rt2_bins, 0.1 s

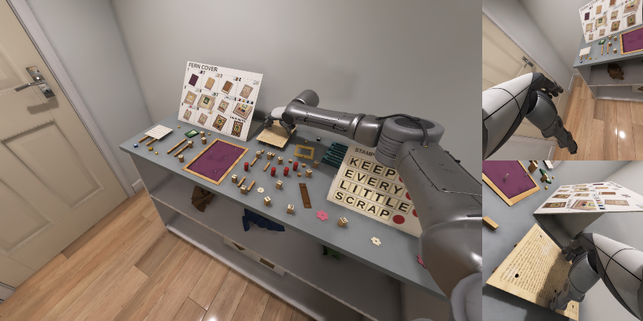R 871 -336 39, 28 -24 -93, 74 67 5, 94, tips 9 -7 133, 26 110 135, 6 99 135, -11 98 131. L 424 499 301, 0 0 -100, -100 0 0, 104, tips 9 10 133, 25 -112 135, 7 -113 135, -11 -113 131. Base. Head -11 41. Camera 137 -15 536, 73 -14 -66, -19 -98 0

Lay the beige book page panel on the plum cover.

0 128 128 128 128 128 128 60 128 128 128 128 128 128 128 128 128 128 128 128 128 128 128 128 128 128 0 128 128 128 128 128 128 128 128 128 128 128 128 128 128 128 128 128
